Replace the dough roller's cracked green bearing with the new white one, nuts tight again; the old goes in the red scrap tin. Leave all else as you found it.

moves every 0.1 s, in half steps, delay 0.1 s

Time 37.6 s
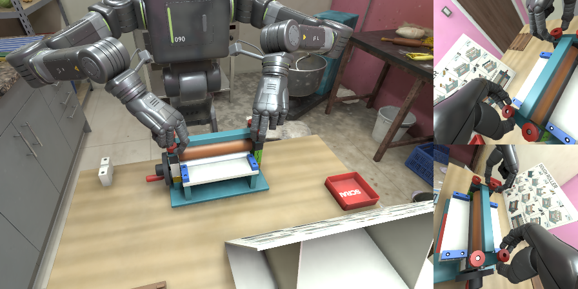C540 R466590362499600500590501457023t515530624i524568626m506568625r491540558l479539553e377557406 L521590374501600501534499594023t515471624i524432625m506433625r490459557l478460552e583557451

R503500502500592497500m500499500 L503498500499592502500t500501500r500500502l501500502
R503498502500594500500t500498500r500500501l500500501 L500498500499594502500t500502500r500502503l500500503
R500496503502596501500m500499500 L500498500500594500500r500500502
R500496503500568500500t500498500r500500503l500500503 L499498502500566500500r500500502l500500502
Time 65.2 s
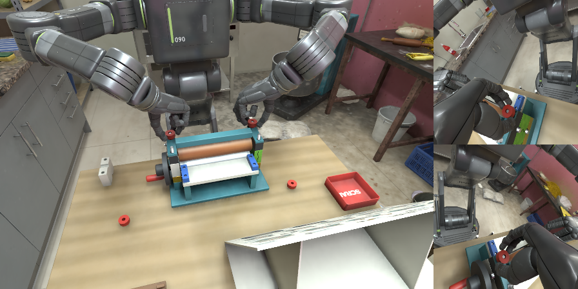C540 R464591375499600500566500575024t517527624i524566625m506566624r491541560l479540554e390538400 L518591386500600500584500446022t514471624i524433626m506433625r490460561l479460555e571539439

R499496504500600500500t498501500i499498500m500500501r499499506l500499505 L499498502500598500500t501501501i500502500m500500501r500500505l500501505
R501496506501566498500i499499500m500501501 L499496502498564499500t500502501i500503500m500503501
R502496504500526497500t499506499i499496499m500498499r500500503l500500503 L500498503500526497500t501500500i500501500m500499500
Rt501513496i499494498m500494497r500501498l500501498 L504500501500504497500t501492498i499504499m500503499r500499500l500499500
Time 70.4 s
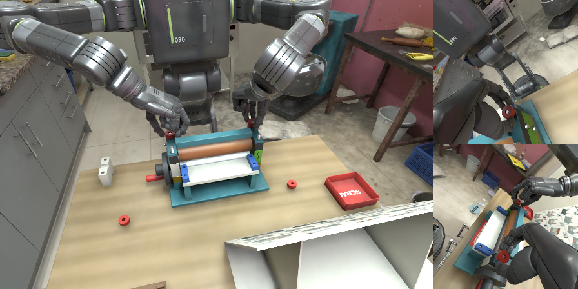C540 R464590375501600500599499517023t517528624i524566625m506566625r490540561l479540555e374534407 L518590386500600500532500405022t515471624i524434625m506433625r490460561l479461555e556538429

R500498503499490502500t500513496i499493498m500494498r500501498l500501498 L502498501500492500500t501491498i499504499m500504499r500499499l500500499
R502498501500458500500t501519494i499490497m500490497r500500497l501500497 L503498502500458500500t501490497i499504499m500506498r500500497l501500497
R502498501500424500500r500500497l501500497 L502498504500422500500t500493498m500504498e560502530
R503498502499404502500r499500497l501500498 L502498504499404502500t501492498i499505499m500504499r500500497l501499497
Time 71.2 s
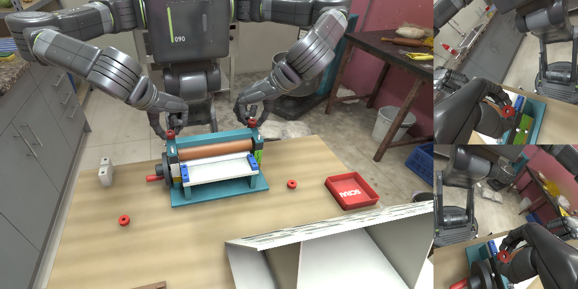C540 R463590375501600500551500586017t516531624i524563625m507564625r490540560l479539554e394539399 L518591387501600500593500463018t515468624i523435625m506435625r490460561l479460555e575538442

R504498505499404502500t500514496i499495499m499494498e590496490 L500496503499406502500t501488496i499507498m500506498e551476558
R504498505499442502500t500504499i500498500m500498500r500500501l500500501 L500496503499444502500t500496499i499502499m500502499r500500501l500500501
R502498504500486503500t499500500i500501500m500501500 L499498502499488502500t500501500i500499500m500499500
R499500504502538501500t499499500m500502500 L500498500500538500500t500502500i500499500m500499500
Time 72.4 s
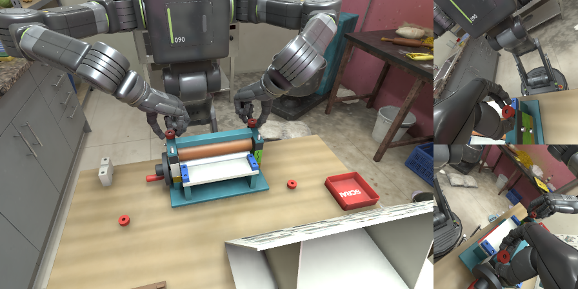C540 R464591375499600500591501542023t517528624i524566625m506567625r490540559l479539554e379537404 L518591387499600500555500416022t515470624i524433625m506433625r490460560l478460554e562539432

Rt500508499i499497500m500496499r500500503l500500503
Rt501514496i499494498m500493497r500500497l501500497 L504500501500500497500t500497500i499500500m500501500
R503498500500492500500t501512496r500500497l501500497 L504500501498490499500t501488497i499503498m500506498r500499498l500500499
R503498500500458500500t501513496i499494498m499493497r500500497l501501497 L503498502498458499500t502482494i499507497m500509497r500500497l500500497
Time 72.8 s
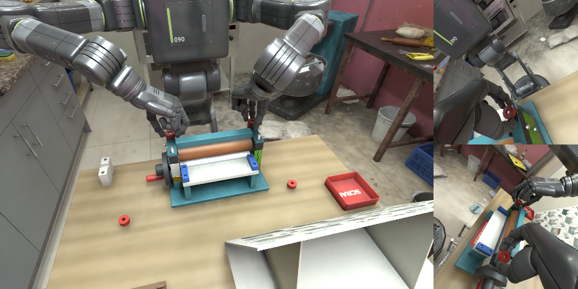C540 R463591375500600500598500517019t515530624i523564625m507566625r490540564l479539558e374534407 L518590387500600501532501405024t515472624i524435626m506432625r490460566l479461559e556538429

R502496501499422502500m499493498r500500497l501501498 L502498504500424500500t501487496i499506498m500506498r500500497l501500497e558500529
R503496502499404502500t500514496i499493498m500492498l500500498 L502498504499404502500i499506498r500500497
R503496502500400500500t499515495i499492498m500492497r500500497l500500498e590512463 L504496505499400502500t502486496i499507498r500500497l501499498
R503498502500398500500t499517495i499491498m500491497l500500498 L502496504499398502500t503484495i499508498m500505499r500500497l500500498
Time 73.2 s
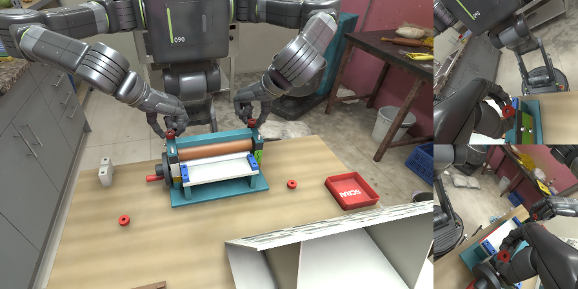C540 R463591375500600500579501561018t517532624i523564625m506565625r491540560l479540555e384538402 L518591386501600500573500431018t514468623i523435625m506436624r490460562l479461556e566538435

R503498502500398500500t499518494r499501497l500501498e601500475 L502496504500398500500t503483495i499509498m500506498r500500497l500500498e574484565
R505498504500398500500t498518494m500492497l500501498 L502496504499398502500m500507498r500499497l500500498
R504498505499404502500t498514496i499494498m500494498 L499498504499406502500t502487496i499508498m500506498r500500498
R504498505499438502500t499505499i500498499m500498499r500500501l500500501 L499496504499440502500t501496499i499503499m500502499r500500501l500500501
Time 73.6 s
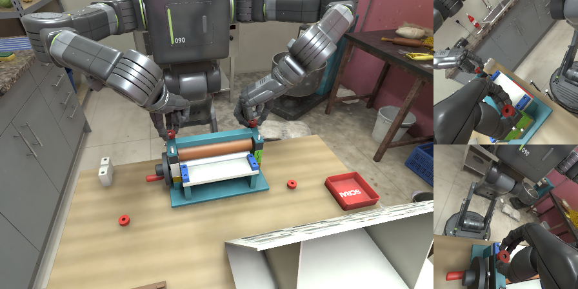C540 R464590375501600500517500599017t517531624i524563625m506564625r490541557l479541552e404539397 L518590387501600500600499500017t514467624i524435625m506435624r490460559l479461554e582536449

R502498504502484501500t500499500i500501500m500501500r501499501e520494500 L500496503499486502500t500501500i500499500m500499500e507490510
R500498503500538500500i500502500m500502500r501499501 L499498502500540500500t500501500i500499500m500499500
R500498503500578500500t499499499i500502500m500503500l501499500 L497498500498580499500t500501500i500499500m500499500
R496498502500596500500m500502500e416502512 L497500500500596500500t500501500e440524437
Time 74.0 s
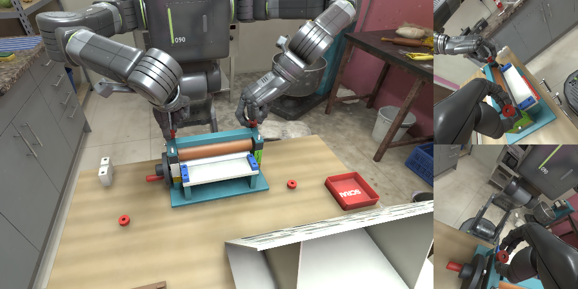C540 R464590375500600500503500600021t518528624i524565625m506565625r491540558l478541553e407538397 L518590387500600500599500513021t514469624i524432626m507434625r491460560l479461554e584535451

R495498504500600500500 L499498502500600500500
R496496505500602500500e405494526 L498498503500602500500e419506434
R496496505501600498500 L499498504501600498500i499502499
R498496503500600497500e415484536 L500498503500600497500
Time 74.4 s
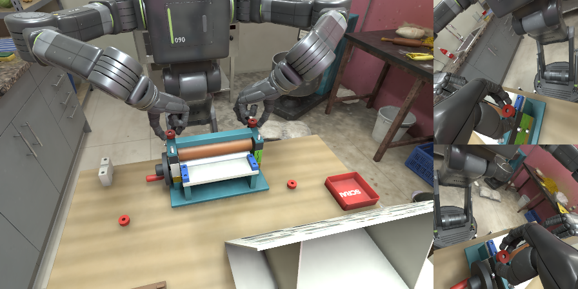C540 R464591375499600500569501572023t517528624i524566625m506566625r491540558l479540553e388538400 L518590386499600500582500443022t514470624i524432625m506433625r490460560l479461554e570539438

R499498504498594499500t498498501i500499501m500498501r499500508l500499507 L498500503498594499500t500502500i500502500m500501500r500500506l500500505
R499496504498558499500t498500500i499501500m500499500 L499498502501556498500i500503501m500504501
Rt499507499i499497499m500497499r499501504l500500504 L502498501501520498500
R503498502500500500500t501515496i499494498m500493497r500501498l500501498 L504500501498502499500t501498500i500501500m499500500
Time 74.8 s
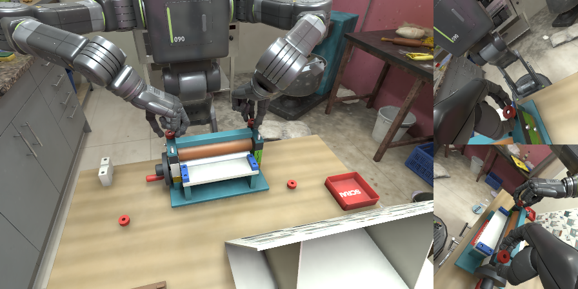C540 R463590375500600500598500518024t515527624i524565625m506567626r490539564l479539558e374535407 L517590387499600500533501406023t515472624i524434625m507434625r491460565l478461558e556539429

R503498502500490500500t502518495i499492498m500491496r500500497l501500497 L504500501498490499500t501491498i500503498m500502498r500500499l501500499
R502498501500458500500t501512496i499495499m500493497r500500497l501500497e529510484 L503498502498458499500t502486496i499506497m500504497r500500497l501500497e528496516
R502498501500424500500t501513496i499494498m500492497r500500497l501501498 L502498504500424500500t501485496i499507498m500507498
R503498502500404500500t499509498i499495499m500493498l500500498 L505498504500404500500t501487496r500500497l501500497e576500542
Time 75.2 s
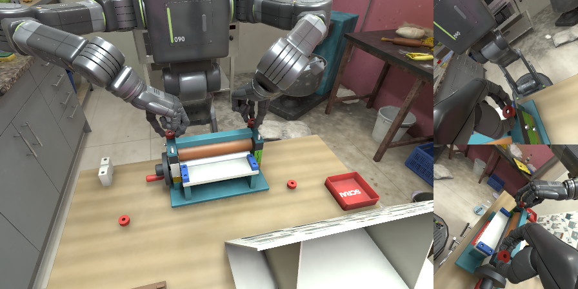C540 R463590375500600500595500530017t517532623i523564625m506565625r490540562l479539556e376536406 L518590386500600500545500410019t515469623i524435625m506435624r491460564l479461558e558538431

R503498502500400500500t499511497i499494499r500501497l500500498 L505498504499400502500t502485495i499507498m499507497r500500497
R503498502499398502500t499514496i499493499m500493498l500500498e598504469 L502498504499398502500t503485495i498508497l500500498e580494560
R503500502499398502500t499516495i499492498m500492497r500501497l500501498 L502498504499398502500t503484495i498510497m500509497r499500497l500500498
R503500502499398502500l500501498e598498483 L502496504499398502500l500500498e565478564
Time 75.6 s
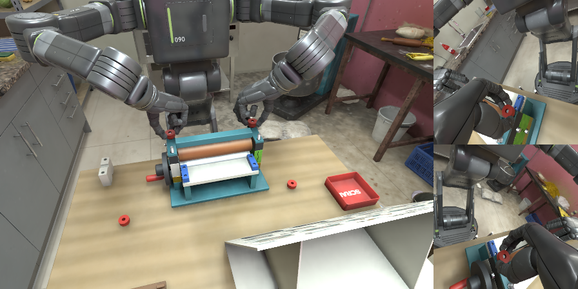C540 R463590375500600500551500586017t517531624i523563625m506564625r490541559l479540553e394539399 L518591387501600500593499463017t515468623i524436625m506436624r491460561l479461555e575538442

R503498502500406500500t499512496i500495498m499494498 L500496503499406502500t502488496i499507498m500506498r500500498
R502498504500442503500t499504499i500499500m500498500r500500501l500500501 L500496503499444502500t500496499i500503499m500502499r500500501l500500501
R502500504499486502500t500499500i500501500m500501500 L500496503499488502500t500501500i500499500m500500499
R500500503499538502500t499499500i499502500m500502500e473498502 L499498502498538499500t500501500i500499500m500499500
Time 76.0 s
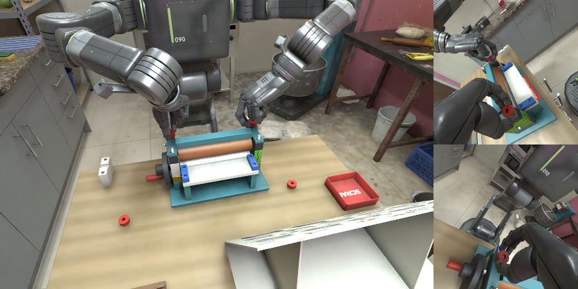C540 R464590375500600500491500600018t518530624i524563625m506564625r490541557l478541552e410539396 L518590387500600501597500525018t515468623i524435625m506435625r490460559l479460553e586534453

R499500504500580500500t499499500i499502500m500503500l500499500 L499498502498578499500t500501500r500500501
R498498503500598500500m500502500e416502512 L497498500500598500500e438520436
R496498502500600500500i500501500 L496498502501600498500m500501499
R495498504500602500500e404494528 L498498503501602498500i499501499
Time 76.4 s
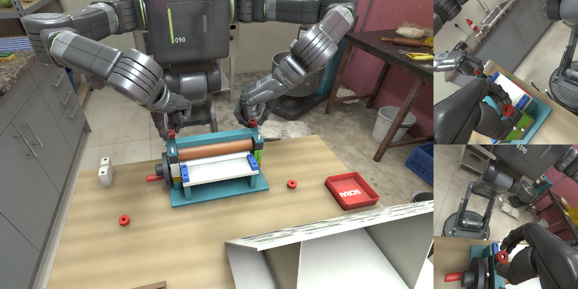C540 R464590375500600500537500593023t516527624i523565625m506567625r490541558l478540553e399539398 L518590386500600500597500478021t515469623i524433625m506433625r490460561l479460555e578537445

R496496505500602500500 L499500504500600500500
R498494503498602499500e415482536 L499498502500600500500e414498448
R499496504500594497500 L500498503501594498500i500501500
R501496506500558497500 L499496502500558497500
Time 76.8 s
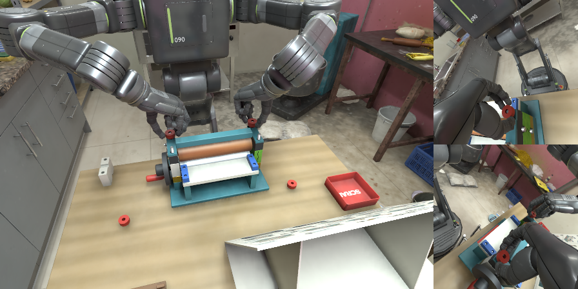C540 R464590375499600500591501541023t517528624i523566625m506567625r490541558l478540553e379536404 L518590386499600500555500417021t516470624i523434624m506434624r490460561l479460555e561539432

Rr500500501l501500501 L499498502498522499500
Rt499499500i500501500r500499504l501500503 Lt499498499i500501500m500501500
R503498502500500500500
R502498501t498498500i501501500m500501500r500500504l500500503 Lt499498499
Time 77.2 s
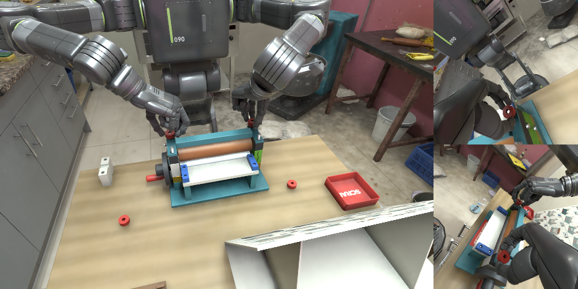C540 R463590375500600500599500517023t517528624i523566625m506567625r490541560l479539554e374535407 L518590386500600500531500405021t515470624i523434625m506434624r490460561l479460555e556538429

Rr500500502l500500503
Rt499503500i501496500m500496500r500500504l500500504 Lt500503501i500498501m501502501r500499505l500501505
Rt500504500i500498500m500497500r500500502l500500502 L502498504500498500500t500504501
R500498503500498500500t500501500m500499500r500500502l500500501 Lt501500500i500500501m500499500
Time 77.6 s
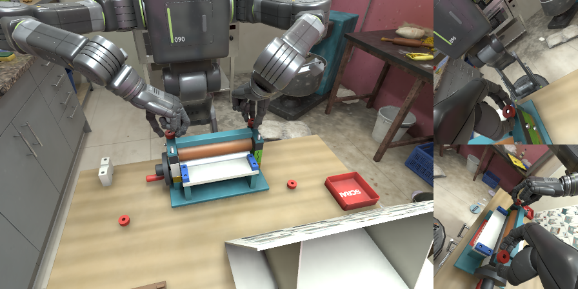C540 R464590375500600500599500517024t515527624i524566625m506567625r490540564l479539558e374535407 L518590386500600500531500405021t515470623i524433625m506435624r490460562l479461556e555538429

Rt500501500i500499500m500498500 L503500502500498500500t501491498i500504499m500502499r500500499l500499499
R500498503500476500500t500509498i499495499m500494498r500500499l501500499 L502500501500476500500t502484496i499508498m500505498r500500497l501500497
R502498501499438502500t501516495i499492498m499491497r500500497l501500497 L502498504500438500500l501499497e544500521
R503500502499412502500t501517494i499491497m499490496 L504498505500412500500t501490497m500506498r500500497l501499497
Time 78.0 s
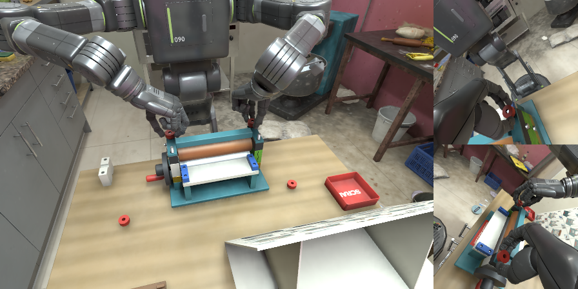C540 R463590375500600500597500524019t516530624i524564625m506565626r490540566l479539559e375536406 L518590386500600500539500408019t515469623i524435625m506435624r490460564l479461558e557539430

R503498502500402500500t501517495i499490497m500489496r500500497l500500497e585514464 L504498505500402500500t501489497r500500497e581500548
R503498502500398500500m500490496r500500497 L502498504499398502500t502487496i499507498m499507497l500500498
R503498502500398500500l500500498e600502473 L502498504499398502500t502485496i499508498r500500497l500500498e578490563
R503498502500400500500t500518494r499500497l501501498 L502498504499398502500t503484495m499508497l500500498
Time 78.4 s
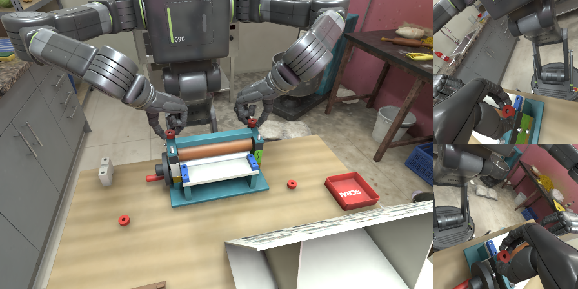C540 R463590375500600500558500581017t516531624i524562625m506563625r491540561l479539555e392539399 L518590386501600500589499455018t515468623i523435625m506436624r491460560l479460555e573538440

R503498502499398502500t500517494i499493498m500492497l501501498 L502498504499398502500t503484495i499509498r499499497l500499498
R505498504499422502500t500509498i499497499m500496499r500500499l500500499e570494493 L499496504499424502500t501492498i499505499m500504499r500500499l500500499e540478547
R504498505499464502500t500500501i500499500m500499500r501500502l500499501 L499498504499464502500t499500500i500501500m501500500r500500502l500500501
R500498503499512502500t499499500i500501500m500501500 L499498502500512500500t500501500i500499500m500499500r500500502
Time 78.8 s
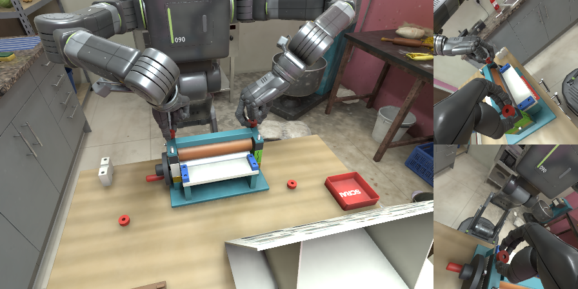C540 R464590375500600500494500600017t517530624i524562625m506563625r490540559l479540553e409539396 L518590387500600500598500522018t515468623i524435625m506436624r490459557l479459552e585534453

R500500503500560500500t499499500i500502500m500502500r500500501 L500498500498560499500t500501500e470520463
R499500502500590500500t499499499i500502500m500503500 L500500500500590500500m500500499
R496498502500602500500i500502500e408500516 L497500500500600500500e430518433
R495498504500602500500 L496498502500602500500
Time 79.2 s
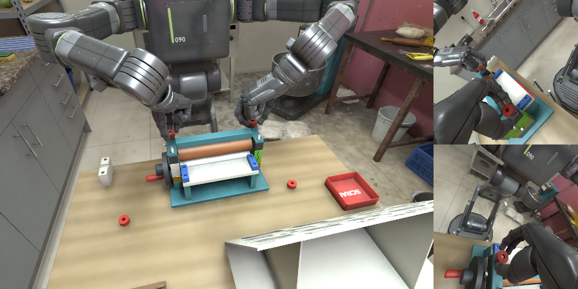C540 R464590375500600500528500596022t517527625i524565625m506565625r491540561l479539554e401539397 L519590386500600500599500487021t515469624i524432626m506434624r490459559l478460554e580537446

R496496505500602500500e404492531 L499496504500602500500i500502499
R498496503498604499500 L499498504501602498500
R499496504498604499500t499500500m500501500r500500502l500500502e418476539 L499498504500602497500e413494452
R499496504500578497500t498501500i500499500m500499500r499500506l500500505 L499498502498578499500t500502500i500501500m500498501r500500507l500501506
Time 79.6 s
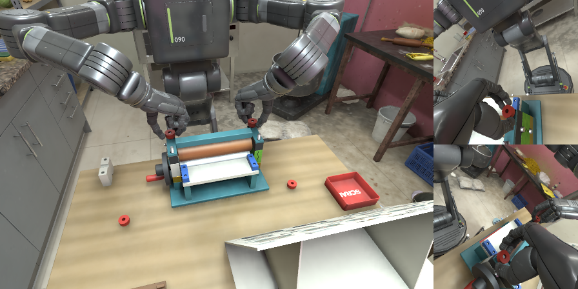C540 R464590375499600500586501550024t517527624i524566625m506566625r491540561l479539554e381537403 L518590386499600500563501422021t515470624i524434625m506434624r490459559l478460554e564539433

R500496503500538497500t499505499i499499500m500497499r499501504 L502498501500538500500t501494499i500502500m500501500r500500506l501501505
Rt500511497i499495499m500494498r500501500l500500501 L503498502501508498500t502487497i499505499m500504499r500499501l501500501
R504498501500498500500t501517495i499492498m500490496r500500497l501500497 L503500502500498497500t501490498i499503499m500503499r500500497
R502496501500476500500t501514496i499494498m500492497r500500497 L503498502498476499500t501493498r500500497
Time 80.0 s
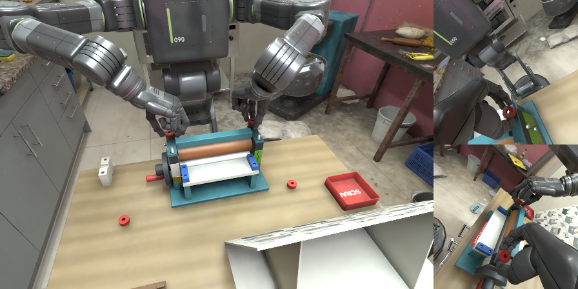C540 R463590375500600500599500517020t516530623i524565625m506566625r490540565l479539559e374534407 L518590386500600501532501405019t515469624i524435625m506434624r490459564l479461558e556538429

R502496501498440499500t501515495i499494498r500500497 L502498504498438499500t501492498i500503499m500503499r500500497l500500498e546500522
R503498502498412499500t500515495i499493498m499492497r500500497l500500498 L502500504500412500500t502490497i499505499m500504499l500500498
R503498502500400500500t500516495i499491498m499491497l500500498e546516479 L504498505499402502500t502488497i499505499m500505499r500500497l500500498e580500547
R503498502499398502500r500500497l500501498 L504498505499400502500t502487496i499506499r500499497l500499498
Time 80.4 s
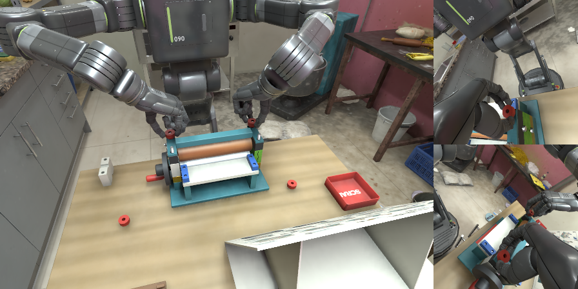C540 R463590375500600500585500553018t517531623i524564625m506565625r490540561l479539555e382538403 L518590386501600500566499425019t514468623i524435625m506434624r490459560l479460555e564539434

R506498502500396503500e607502470 L502498504499398502500t502485495i499507498m500506498l500499498e579492564
R506498502500398503500i498493498r500501498l500501498 L502498504499398502500t503485495i499508498r499499498l500499498
R505498504499398502500 L500498503499398502500t503483495i499509498m500508498r499499498l500499498e561474566
R504498505500422500500t499509498i499496499m500497499 L499498504499422502500t501492498i499505499m500504499r500500499l500500499
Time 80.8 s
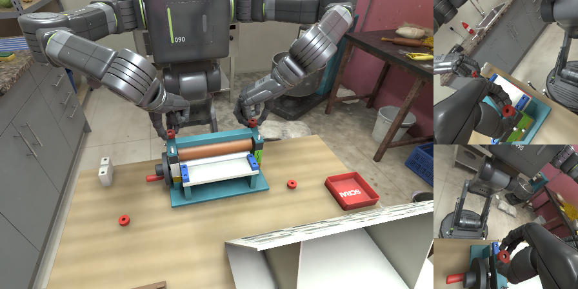C540 R464590375500600500525500597017t517531624i524563625m506563625r490540558l479540553e402539397 L518590387501600500600499491017t514467623i524435625m506435624r490458557l479459552e581537447

R502498504500462500500t499500500i501500500m500501500r500499501l500500501 L499498504499464502500t499500500i499500500m500499500r501500501l500501501
R500498503499512502500t499500500i501501500m500502500e498496499 L499498502500514500500t500501500i500499500l500500501
R500498503499560502500t498499500i500501500m500503500 L500498500500562500500t501501500i500498500m500499500r500500501l500500501
R498498503500590500500i500501500e427502508 L498500499500590500500
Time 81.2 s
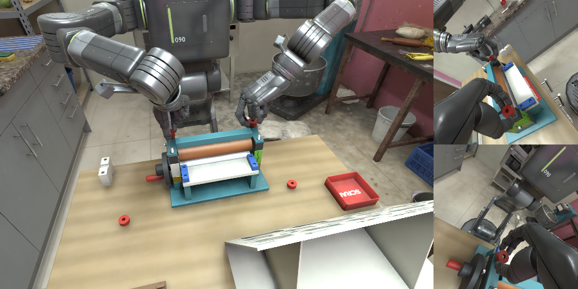C540 R464590375500600500496500600021t518528624i524565625m506564625r490540558l478540553e409539396 L518590387500600500598500520020t514469624i524434625m506433625r491458557l478459552e585534452

R495498504500600500500t499500499 L497500500500600500500
R495498504500600500500e406496522 L496496502500600500500e425510434
R496498505501600498500 L498498503498600499500i500501499
R496496505501602498500e412488534 L498498503500602497500i500502499
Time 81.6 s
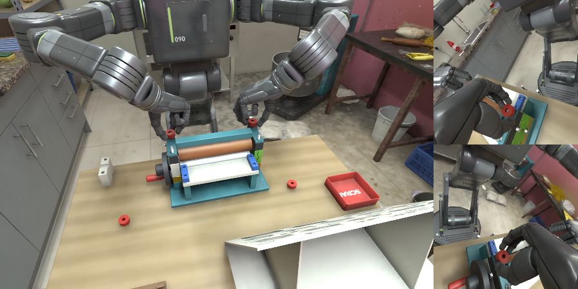C540 R464590375499600500561501579023t517528624i524565625m506566625r490540559l478540553e391538399 L518590386499600500587501451022t514469624i524432625m506433625r490458558l478459552e573539439

R498496503498602499500 L498498503500600497500i500501500e414494451
R499496504498580499500t498498501i499500500m501500501r500500508l501499507 L499496502501578498500t500502501i500502501m500499501r500501508l501502507
R499496504500538497500t499503500i499498500m500499500r500501507l501499506 L499496502501538498500i500502501
Rt500510498i499494499m500495498r499501503l500500502 Li500501500
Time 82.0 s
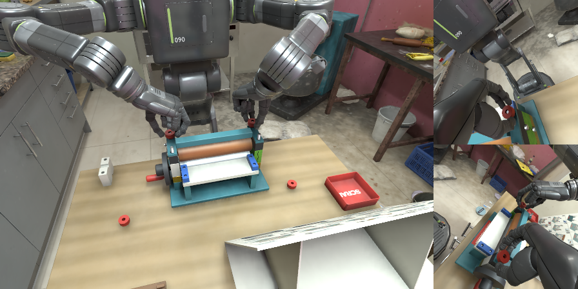C540 R463590375499600500598501521024t516527624i524566625m506567625r491539561l479540555e375535406 L518590386499600500536500407023t515471624i524434625m506432625r491459560l478460554e557538430

R503498502500498500500t501517495i499491497m500491496r500500497l500500497 L504500501498498499500t500491498i499503499m500505499l500500501
R502498501500476500500t501515495i499492497r500500497 L504500501498474499500t501483495i499506498m500509497r500500497l500499498
R502498501500440500500t501516495i499492497m500490497r500500497l501501498e544516475 L503498502498438499500t502482495i499508498m500509497l501500497e546502519
R502498501499412502500t500515496r500500497l501501498 L502498504500412500500t502488496i499507498m500505498l501499497
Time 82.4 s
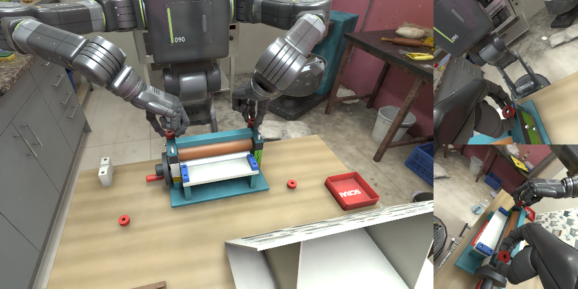C540 R463590375500600500597500524017t516532623i524563625m506565625r490540562l479539556e375535406 L518590386500600500539500408019t514468624i524435625m506435625r490459565l479461559e557538430

R503496502499400502500i499491498l500501498 L502498504499402502500i499507498m499505498r500500497l501499498e581500548
R503498502500398500500r500501497l500500498 L502498504499398502500t503486496i498508498m499506498l500500498
R503498502500398500500e599502474 L502496504499398502500t503484495i498509497m499507497r499500497l500500498e578488563
R503498502500398500500t499516495i498493498m499492497r500501498l500501498 L500496503499398502500t503482494i498510497m500508497r499500497l500500498
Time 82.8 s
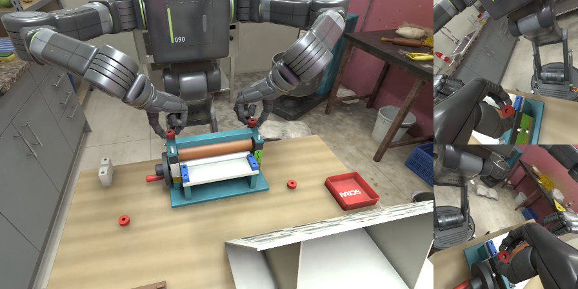C540 R464590375500600500559500581017t517531624i524562625m506564625r490540559l479541553e392539399 L518590387501600500589499454018t514468624i524435625m506435625r491459561l479460555e573538440

R503498502499400502500 L500496503499400502500l500499498
R503498502499422502500t499508498i499496499m500496499l500500499e570494493 L500496503499422502500t501491498i499505499m500504499r500500499l500500499e543476552
R503498502499464502500t499500500i501500500m501500500r500500501l500499501 L500496503499464502500t499500500i500500501m499500500r501500502l500500501
R500498503499512502500t499499500i501500500m501501500 L499496502500514500500t500501500i500499500m500499500
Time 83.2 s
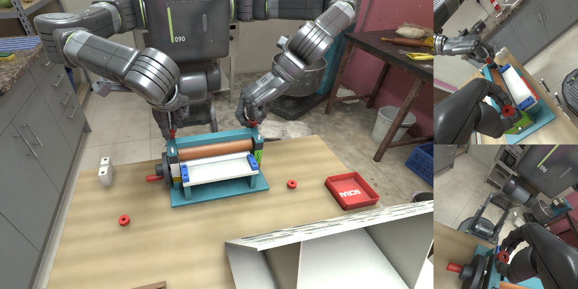C540 R464590375500600500494500600017t518531624i523562625m506563625r490541557l478541552e409538396 L518590387500600501598500522018t515468624i524435625m506436625r490460558l478460553e585534453

R500500503500560500500t499499500i500501500m500502500 L500498500498562499500t500502500i500499500m500498500r500500501
R499500502500592500500t499499500i500502500m500503500e426502509 L498500499498590499500i500499499e449524444
R496498502500600500500m500502500 L497500500500598500500
R495496504500602500500 L498498503500602500500e423510432
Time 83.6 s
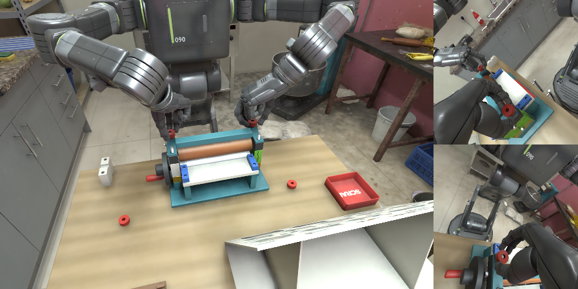C540 R464590375500600500528500596022t517528624i524564625m506566625r491541558l478540553e401539397 L518590386500600500599500487022t514470624i524432626m506433625r490460560l478460554e580537446

R496498505500602500500t500500499 L496498505500602500500
R498496503498602499500i500502500r500500501l501500501e412486534 L498496503501602498500
R498496503498602499500t499500500r500500502l500500502 L499498502500600497500
R499496504500580497500e440476533 L499498502500578497500i500502500
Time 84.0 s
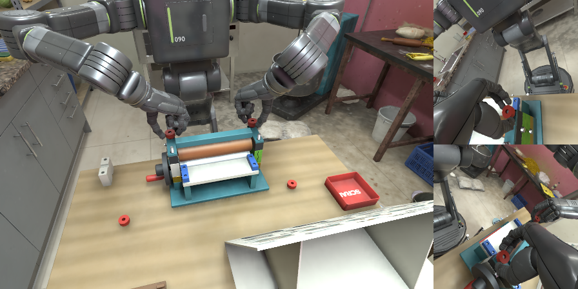C540 R464590375499600500586501550023t517527624i524565625m507567625r491541558l478540553e382537403 L518590386499600500563500422023t514470624i524432625m506433625r490460560l478460554e564539433

R501498506500538497500t499499501m500501500r500500502l500499502 L500500503501538498500m500501500e466494485
Rr500500502l501499503
hold
R503498502500500500500t499500500i499501500r500499503 Lt501499499
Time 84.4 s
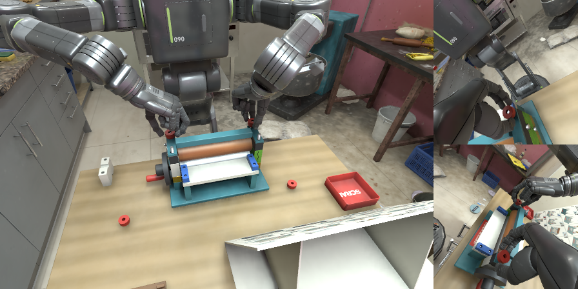C540 R463590375500600500599500516025t516527624i524567625m507567625r491541561l479539556e374534407 L518590386500600500532501405023t514471624i524434625m506433625r490460560l478460554e556538429

Rt499500500l500500502
hold
Rr499500502l500500502
R500498503t500503500i500497500m500498500 L500496503t500503501i500501500m501502500r500500506l500501505
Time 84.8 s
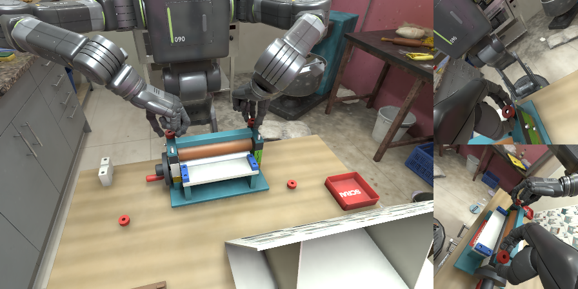C540 R464590375500600500599500516026t515526624i523567625m507568625r491540564l479539558e374534407 L518590386500600501532501405022t515471624i524434625m506434625r490460560l478460554e555538429

Ri500499500m500499500 Lt500499500m501501500
R500498503500498500500t500509498i500496499m500496499r500500499l500500499 Lt501491498i499504499m500505498r500500503l501500502
Rt500502500i500497500m500496500r500500501l500499500 L500498503500498500500t502483495i499508498m499508497r500500497l501499498
R502498501500490500500t500506498i500497499m500497499r500501500l500500499 L500498503500490500500i499507498r500500497
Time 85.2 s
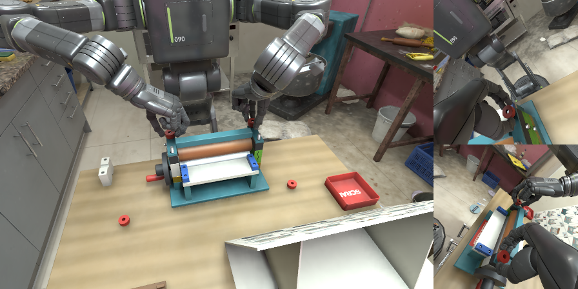C540 R463590375500600500599500517021t515530624i523565625m507566625r490540565l479539559e374534407 L518590386500600500532500405021t515470624i524435625m506435625r490460565l478461558e555538429

R502498501499458502500t501513496i499494498m499494497r500501498l501500498 L502498504498458499500i499507498r500500497l500500498
R502500501499424502500t501519493i499492497m499492496r500500497 L503498502497424500500t502486496r500500497l500500498e560502527
R503498502500404500500t501517495m499491497r500500497l501501497 L505498504499406502500t502485496i499508498l500500498
R504498501500400500500t500516495i499492498r500500497e590512463 L505498504499400502500t502483495i499509498m500507497r500500497l500499498e582500551
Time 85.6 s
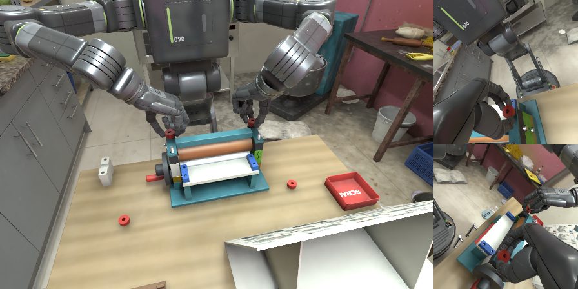C540 R463590375500600500589500546017t516532623i523564625m506565624r490541564l479539557e380537404 L518590386501600500559499420018t515469623i524436625m506437624r490460561l479460555e562538433

R506498502500400500500r500500497l500500498 L502498504499398502500r500499497l500499498
R505498504499400502500r500500497l500500498 L502498504499400502500m500508497l500499498e575486566
R505498504499398502500t499517494l500500498e598496483 L502498504499400502500l500499498
R504498505499406502500t499513496i499495499m500495498 L502498504499406502500t501487496i499507498m500506498
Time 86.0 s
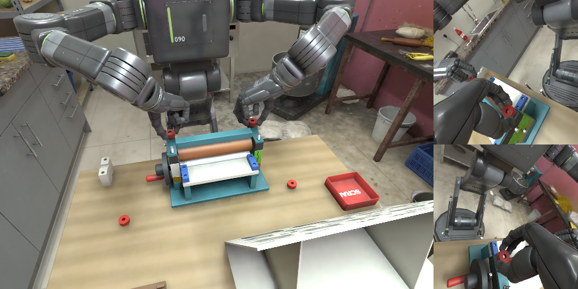C540 R463590375501600500534500594017t517532624i524563625m506564625r490540560l479540555e399539398 L518590387501600500598499482017t515468624i524436625m506436624r491459558l478459553e579537445

R504498505500442503500t499505499i500498500m500498500r500500501l500500501 L500498503499442502500t500496499i499502499m500502499l500500501
R504498505502486501500t500499500i500501500m500501500 L500498503499488502500t500501500i500499500m500499500r500500501
R502500504500538500500i500502500m500502500e473498502 L500498503500540500500t500501500i500499500
R499500502499578502500t499500500i500502500m500503500 L500498500498578499500t500502500i500499500m500499500
